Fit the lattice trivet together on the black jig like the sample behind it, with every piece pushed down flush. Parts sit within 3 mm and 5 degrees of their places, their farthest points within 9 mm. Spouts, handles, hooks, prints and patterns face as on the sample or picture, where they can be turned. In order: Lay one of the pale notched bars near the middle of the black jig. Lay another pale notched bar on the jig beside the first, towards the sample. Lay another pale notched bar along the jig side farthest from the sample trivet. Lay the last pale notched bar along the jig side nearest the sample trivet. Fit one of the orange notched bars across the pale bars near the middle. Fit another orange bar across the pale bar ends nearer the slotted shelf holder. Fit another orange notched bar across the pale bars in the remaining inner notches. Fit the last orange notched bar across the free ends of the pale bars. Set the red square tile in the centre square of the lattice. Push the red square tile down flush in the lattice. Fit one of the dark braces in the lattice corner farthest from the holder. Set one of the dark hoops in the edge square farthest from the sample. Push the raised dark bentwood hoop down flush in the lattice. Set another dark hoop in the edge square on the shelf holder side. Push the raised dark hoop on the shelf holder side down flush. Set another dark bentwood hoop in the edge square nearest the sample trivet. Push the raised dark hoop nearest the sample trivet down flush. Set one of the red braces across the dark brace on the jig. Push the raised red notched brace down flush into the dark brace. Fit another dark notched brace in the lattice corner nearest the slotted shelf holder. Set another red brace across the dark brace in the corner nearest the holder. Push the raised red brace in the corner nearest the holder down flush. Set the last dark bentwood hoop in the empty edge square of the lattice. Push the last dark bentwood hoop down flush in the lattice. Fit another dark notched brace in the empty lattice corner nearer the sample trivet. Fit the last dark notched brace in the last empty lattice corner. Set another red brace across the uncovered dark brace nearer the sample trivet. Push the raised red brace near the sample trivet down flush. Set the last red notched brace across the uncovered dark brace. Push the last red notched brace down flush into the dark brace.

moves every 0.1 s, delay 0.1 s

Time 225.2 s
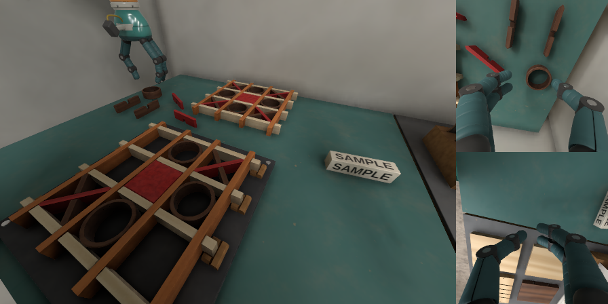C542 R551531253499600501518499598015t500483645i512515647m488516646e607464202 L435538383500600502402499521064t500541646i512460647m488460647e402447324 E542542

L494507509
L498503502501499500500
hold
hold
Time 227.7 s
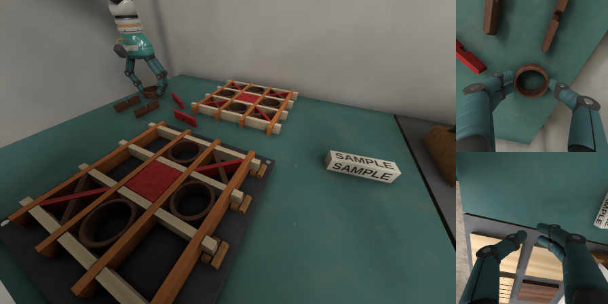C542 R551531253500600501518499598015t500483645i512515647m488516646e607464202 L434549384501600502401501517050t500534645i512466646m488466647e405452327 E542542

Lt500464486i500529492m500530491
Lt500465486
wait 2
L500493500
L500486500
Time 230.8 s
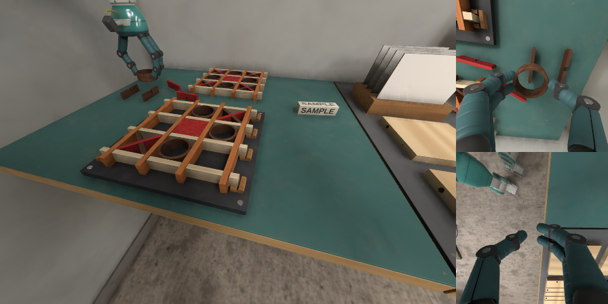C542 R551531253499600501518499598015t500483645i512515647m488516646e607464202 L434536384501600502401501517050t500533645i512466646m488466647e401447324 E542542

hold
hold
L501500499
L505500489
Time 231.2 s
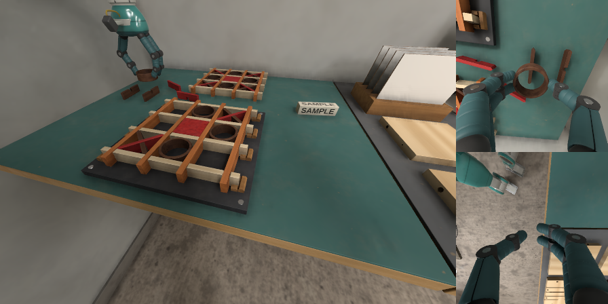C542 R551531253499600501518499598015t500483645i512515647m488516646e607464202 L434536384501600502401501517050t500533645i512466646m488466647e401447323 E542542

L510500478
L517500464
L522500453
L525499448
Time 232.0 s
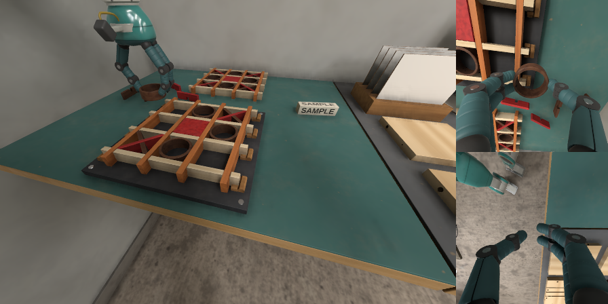C542 R551531253499600501518499598015t500483645i512515647m488516646e607464202 L453536346502600503401501517050t500533645i512466646m488466647e393443317 E542542

L523502451500500500500
L518506463
L511509477
L505507489
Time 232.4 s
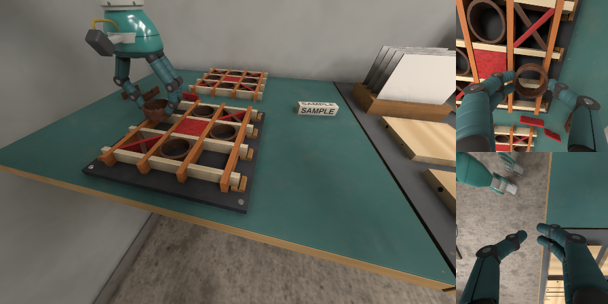C542 R551531253499600501518499598015t500483645i512515647m488516646e607464202 L461538330501600503401501517050t500533645i512466646m488466647e396444320 E542542

hold
hold
hold
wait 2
L500500501
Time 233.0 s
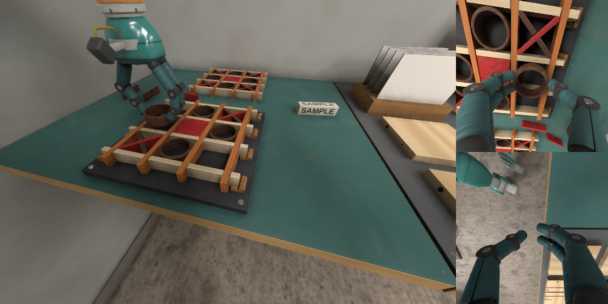C542 R551531253500600501518499598015t500483645i512515647m488516646e607464202 L462539329502600502401501517050t500533645i512466646m488466647e396445320 E542542

hold
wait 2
L500501500
L500502500
L500503501499500499500
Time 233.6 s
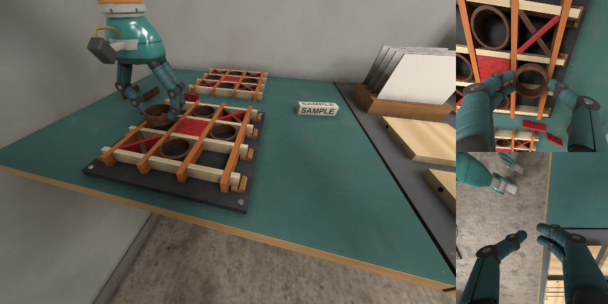C542 R551531253500600501518499598015t500483645i512515647m488516646e607464202 L462539329502600503401501517050t500533645i512466646m488466647e396445320 E542542

L500504500e502498501
L500505500
L501505500
L499507499
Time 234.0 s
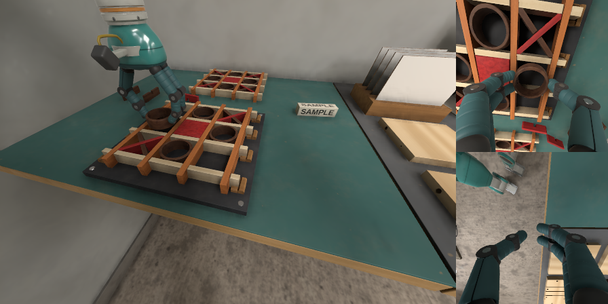C542 R551532253500600501518499598015t500483645i512515647m488516646e607465202 L462542329503600502402502517050t500533645i512466646m488466647e397446321 E542542

L500505500
L500504500
hold
hold
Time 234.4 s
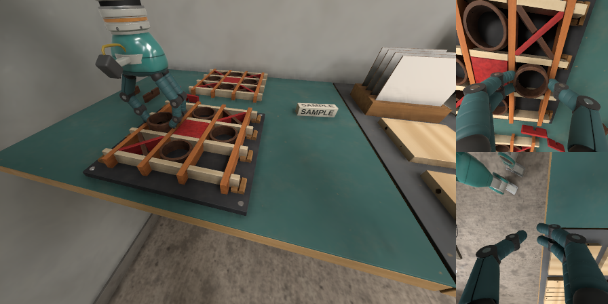C542 R551532253500600501518499598015t500483645i512515647m488516646e607465202 L462544329502600502402502517050t500533645i512466646m488466646e398446321 E542542

L500501500t500473492i500523494m500523494
L500500500t500491498i500508499m500508499
Lt500501500i500499500m500499500
Lt500502500i500498500m500498500
L500496500t500502500i500497500m500497500
L500493500t500502500
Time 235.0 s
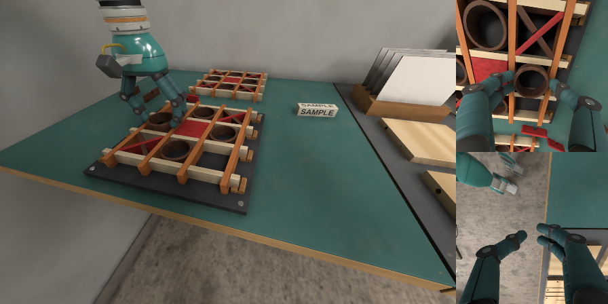C542 R551532253499600501518499598015t500483645i512515647m488516646e607465202 L462543329502600502401502517056t500536645i512464646m488463647e397446321 E542542

L501491501501500501500i500498500m500498500
L501491501501500502500i500499500m500499500
L500494500500500502500t500501500
L500498500
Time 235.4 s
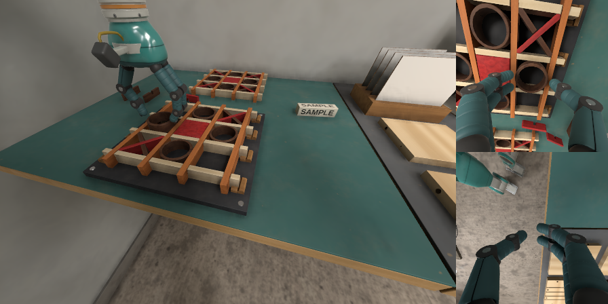C542 R551532253500600501518499598015t500483645i512515647m488516646e607465202 L462540329500600502401500517058t500538645i512463646m488462647e397445320 E542542

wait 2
Lt500496500i500504500m500504500
Lt500488500i500512500m500512500
Lm500512500
Lt500497500i500503500m500503500
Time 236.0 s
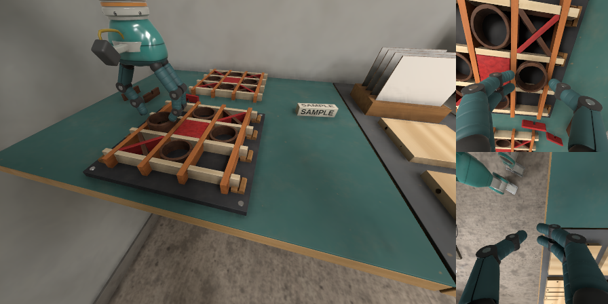C542 R551532253500600501518499598015t500483645i512515647m488516646e607465202 L462540329500600502401500517046t500532645i512469647m488468647e397445321 E542542

Lt500486496i500511497m500511497
Lt500497499i500503499m500503499
Lt500486496i500511497m500512497
Lt500504502i500499501m500499501
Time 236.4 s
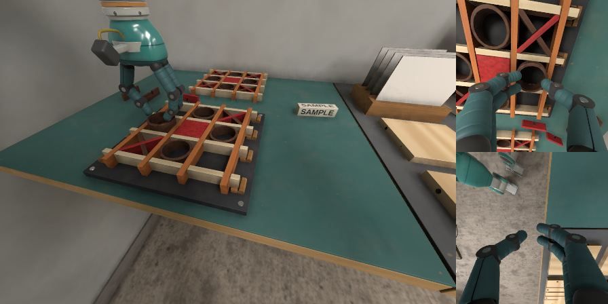C542 R551532253500600501518499598015t500483645i512515647m488516646e607465202 L462540329500600502401500517028t500522643i512477645m488476645e397445321 E542542

Lt500496500i500503500m500503500
Lt500507503i500496502m500496502
L500501500
L500503500
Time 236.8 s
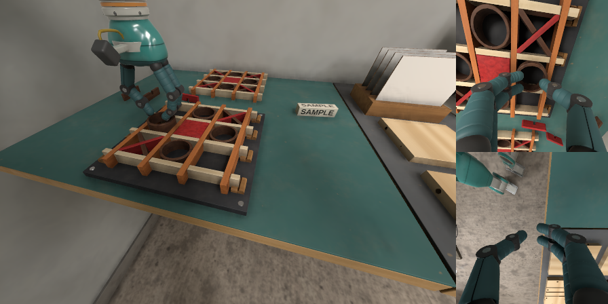C542 R551532253500600501518499598015t500483645i512515647m488516646e607465202 L462540329500600502401500517027t500522644i512478646m488478646e397445321 E542542

L500504500
L500505500
L500505500
L500505500
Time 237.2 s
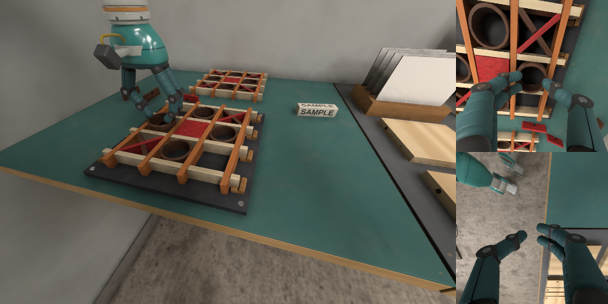C542 R551532253500600501518499598015t500483645i512515647m488516646e607465202 L462542329500600502401500517032t500525646i512476646m488476647e398446321 E542542

L500505500
L500505500
L500505500
L500505500
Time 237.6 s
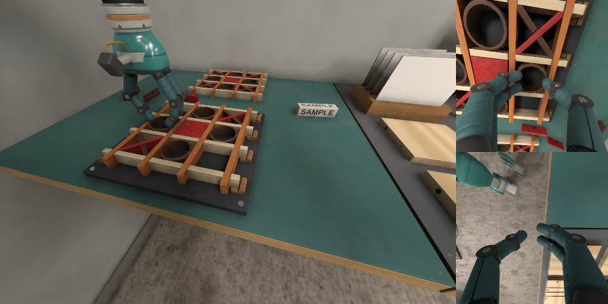C542 R551532253500600501518499598015t500483645i512515647m488516646e607465202 L462544329500600502401500517032t500525646i512476646m488476647e399447322 E542542

L500505500
L499505500i500498501m500498501
hold
Li500497502m500497501
hold
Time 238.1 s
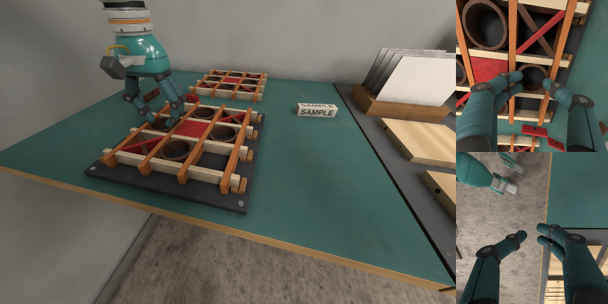C542 R551532253499600501518499598015t500483645i512515647m488516646e607465202 L462544329501600502401500517032t500526646i512477646m488477646e399447322 E542542

Li500496502
Lm500496501
L499503500i500501502m500502501
L499493500i500503501m500503501
L497482503i500504501m500504501
L488477515i500505500m500505500
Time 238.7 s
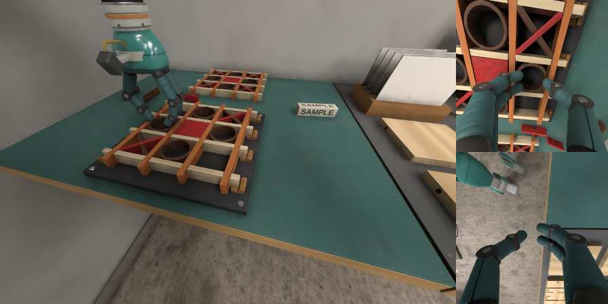C542 R551532253499600501518499598015t500483645i512515647m488516646e607465202 L461540330500600502401500517030t500526646i512479647m488479647e397445320 E542542

L477481528500501500500t500486496i500510497m500509497
L470490538t500497500i500503500m500503500
L467498542499501499500t500496500
L467502543t500498500i500502500m500503500
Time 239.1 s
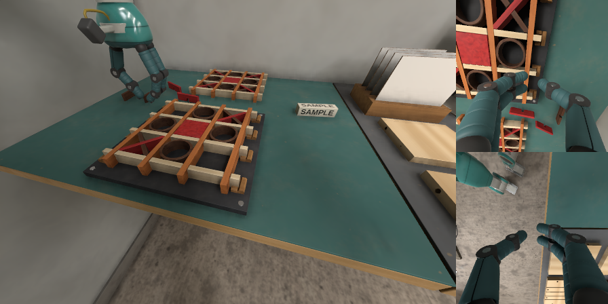C542 R551532253500600501518499598015t500483645i512515647m488516646e607465202 L449535345501600501402501518018t500520645i512484646m488484646e390443314 E542542

L466503543500501499500t500485494i500511495m500512495
L466503542t500498499i500501499m500501499
L466503542t500503502i500496501m500495501
L467504543500501499500t500507504m500492503
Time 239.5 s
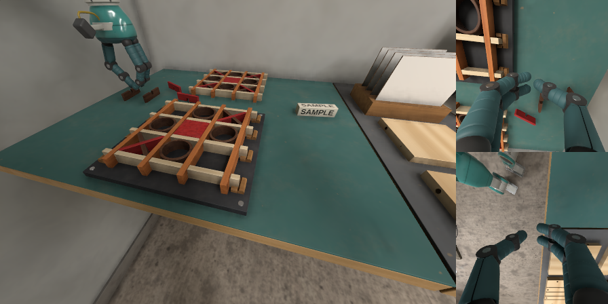C542 R551532253500600501518499598015t500483645i512515647m488516646e607465202 L434536363502600501402502519010t500514643i512488645m488488645e389444313 E542542

L467504543
L467504542501501500500
Re501500500 L470505538501501500500e515507513
L478508528e515506511
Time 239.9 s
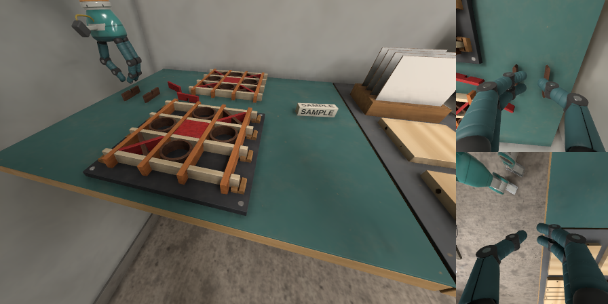C542 R551532253500600501518499598015t500483645i512515647m488516646e607465202 L419538381504600500402503520017t500518646i512484646m488483647e394447318 E542542

L487509517501501500500
L493507507
hold
L500501500
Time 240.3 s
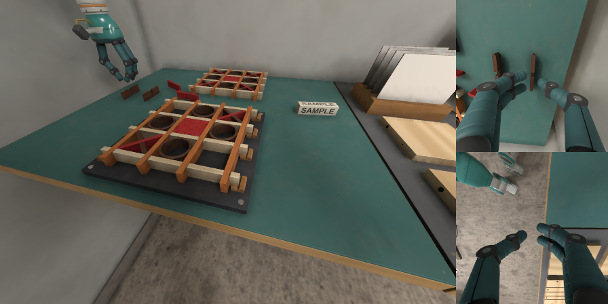C542 R551531253500600501518499598015t500483645i512515647m488516646e607464202 L416540385504600501402503521017t500518646i512484646m488483647e396448321 E542542

hold
hold
hold
hold
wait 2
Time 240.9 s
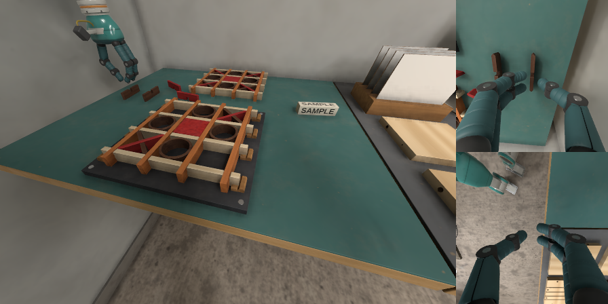C542 R551531253500600501518499598015t500483645i512515647m488516646e607464202 L416540385504600501402503521017t500518646i512484646m488483647e397448321 E542542

L500500499
hold
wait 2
L501505500
L501510501500500499500
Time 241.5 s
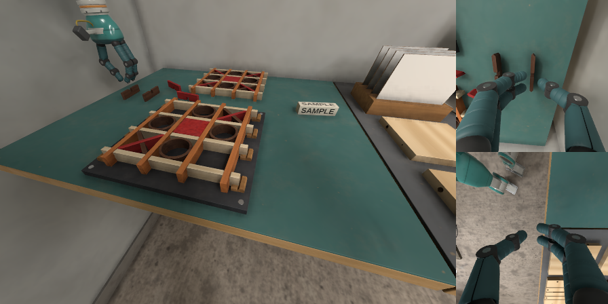C542 R551531253500600501518499598015t500483645i512515647m488516646e607464202 L416540385504600501402503521017t500518646i512484646m488483647e397448321 E542542

L500514501
L499517500
L500516499
L500512500
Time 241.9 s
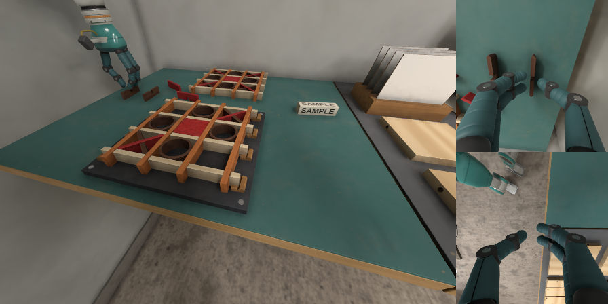C542 R551531253500600501518499598015t500483645i512515647m488516646e607464202 L416547385504600501402504521017t500518646i512484646m488483647e398451323 E542542

L500506500
hold
L500500500
hold
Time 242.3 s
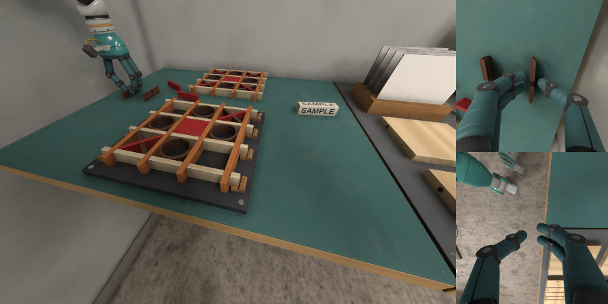C542 R551531253500600501518499598015t500483645i512515647m488516646e607464202 L416549385504600501402504521017t500518646i512484646m488483647e399451323 E542542

Lt500496500i500503500m500504500
Lt500495500i500504500m500505500
Lt500495500i500504500m500505500
Lt500495500i500504500m500505500
Lt500495500i500504500m500505500
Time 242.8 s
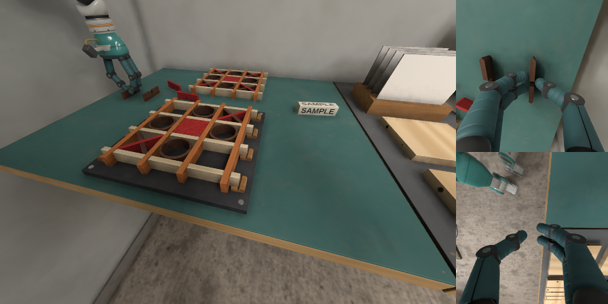C542 R551531253500600501518499598015t500483645i512515647m488516646e607464202 L416549385504600501402504521008t500513646i512488646m488488647e399451323 E542542

Lt500495500i500504500m500505500
Lt500499500i500501500m500501500
Lt500487494i500509496m500510495
Lt500476486i500518491m500519490
Lt500468478i500525486m500526485
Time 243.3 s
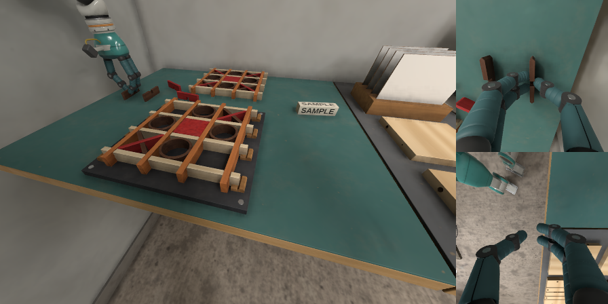C542 R551531253500600501518499598015t500483645i512515647m488516646e607464202 L416549385504600501402504521002t500510646i512490646m488491647e399451323 E542542

hold
Lt500470480i500525487
hold
hold
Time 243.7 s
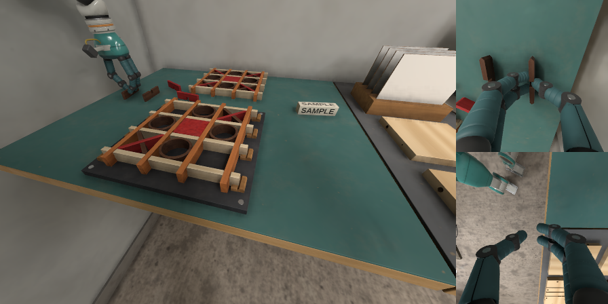C542 R551531253500600501518499598015t500483645i512515647m488516646e607464202 L416549385504600501402504521000t500508644i512490646m488492646e399451323 E542542

L500489500
L503478498499501499500
L515473489499508499500
L528475478499516499500
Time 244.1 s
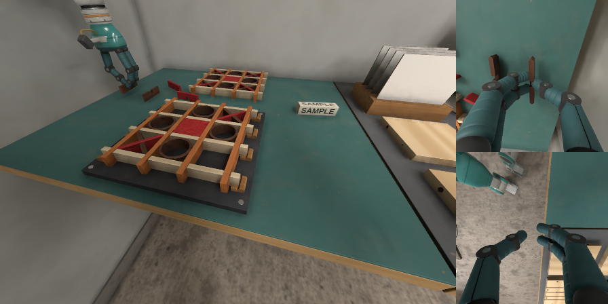C542 R551531253500600501518499598015t500483645i512515647m488516646e607464202 L419541383505600500404505526000t500508644i512490646m488492646e396448321 E542542

L537483470499520499500
L542492466499521499500
L545497464499522498500
L545499464499522498500
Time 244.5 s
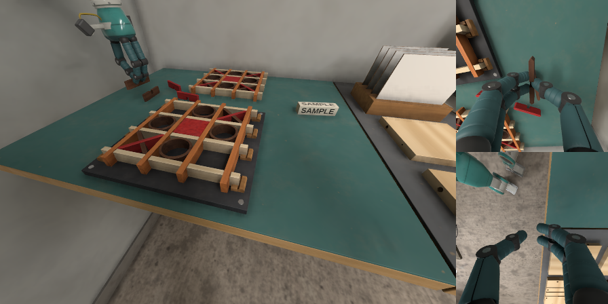C542 R551531253499600501518499598015t500483645i512515647m488516646e607464202 L437537369506600498417507555000t500508644i512490646m488492646e393445318 E542542

Re500501500 L545499464498523498500e508497505
L544499464498522498500
L544500465499521498500
L540503467499520499500
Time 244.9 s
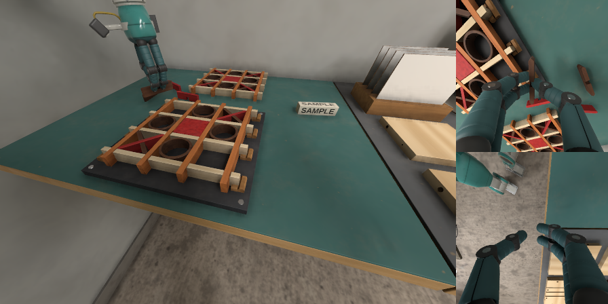C542 R551531253499600501518499598015t500483645i512515647m488516646e607464202 L457536354507600494440509579000t500508644i512490646m488492646e398444321 E542542

L530506476499516499500
L517509485499510499500
L508506493499505499500
hold
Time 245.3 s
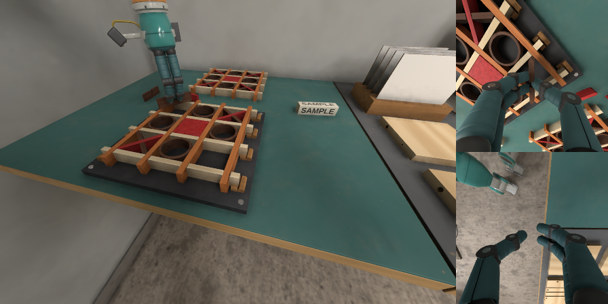C542 R551531253499600501518499598015t500483645i512515647m488516646e607464202 L466539346507599492454511588000t500508644i512490646m488492646e402446324 E542542

hold
L500500500
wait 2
L499501500501500501500
L499502501501499502500
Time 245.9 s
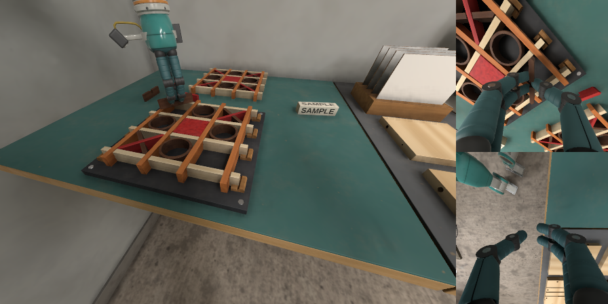C542 R551531253500600501518499598015t500483645i512515647m488516646e607464202 L466539346507599492454510588000t500508644i512490646m488492646e403446324 E542542

L500503501501499502500
Lt500471481i500526486
L500502499
hold
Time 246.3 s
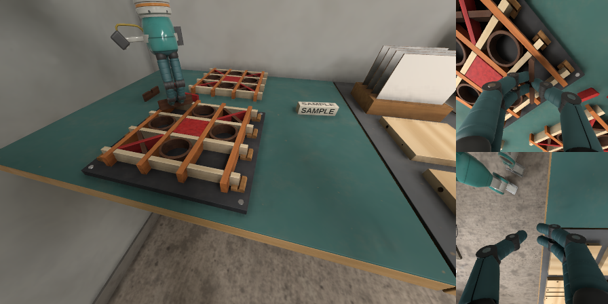C542 R551531253500600501518499598015t500483645i512515647m488516646e607464202 L466540346505600493453508588000t500508644i512490646m488492646e403446325 E542542

L500500500
hold
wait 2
L500501501499501499500
L500503501498501499500
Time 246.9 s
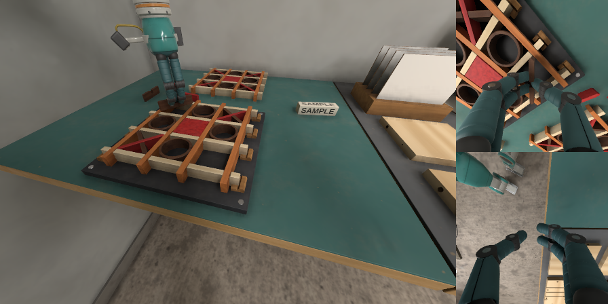C542 R551531253500600501518499598015t500483645i512515647m488516646e607464202 L466540346505600492454509588000t500508644i512490646m488492646e403446325 E542542

L500505500
L500506500
L500506500
L500507500
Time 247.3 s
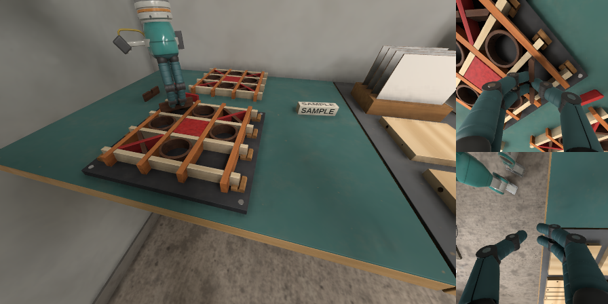C542 R551531253500600501518499598015t500483645i512515647m488516646e607464202 L466542346506599491454510588000t500508644i512490646m488492646e404447326 E542542

L499508500
L499508500t500472483m500526486
L500500500
hold
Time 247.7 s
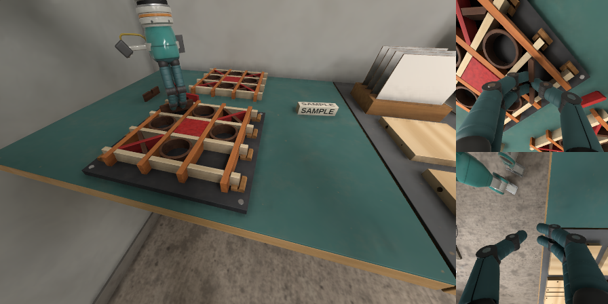C542 R551531253499600501518499598015t500483645i512515647m488516646e607465203 L466543346506599491454510588000t500508644i512490646m488492646e404447326 E542542

L500501501
hold
hold
hold
hold
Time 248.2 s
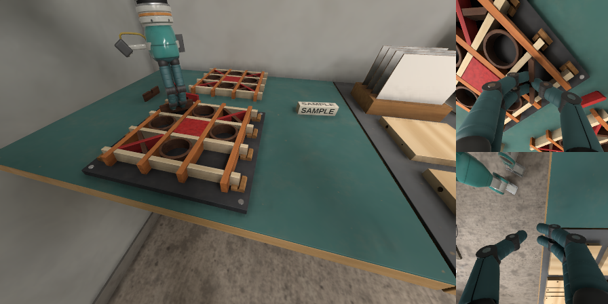C542 R551531253500600501518499598015t500483645i512515647m488516646e607464202 L466543346506599491454510588000t500508644i512490646m488492646e404447326 E542542

L499501501500500499500
L499502501499500498500
L499503501
L499505500
L500506500
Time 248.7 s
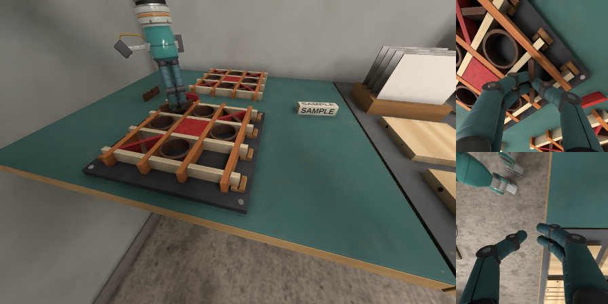C542 R551531253500600501518499598015t500483645i512515647m488516646e607464202 L466543347507599490455512588000t500508644i512490646m488492646e404448326 E542542

L499507500499500500500
L499509500
L499511500
L500511500
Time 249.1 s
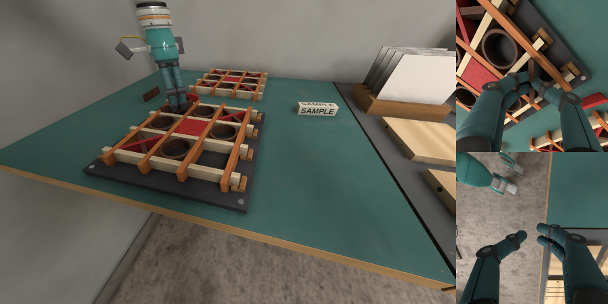C542 R551531253499600501518499598015t500483645i512515647m488516646e607465203 L466545347508599490454512588000t500508644i512490646m488492646e404448326 E542542

L499512500t500471480i500525487m500525486
L499511500
hold
hold
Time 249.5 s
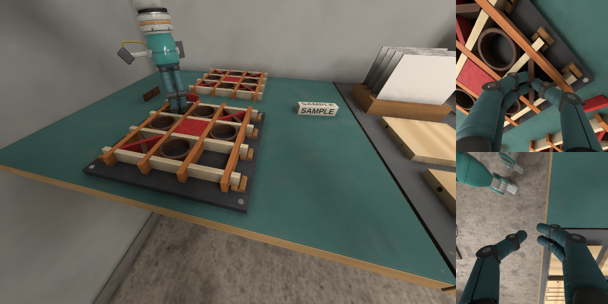C542 R551531253499600501518499598015t500483645i512515647m488516646e607465203 L466546347508599490455512588000t500507644i512490646m488491646e405449326 E542542

hold
L500506500499500501500
L501504500498500501500
L501505500498500501500
L501507500
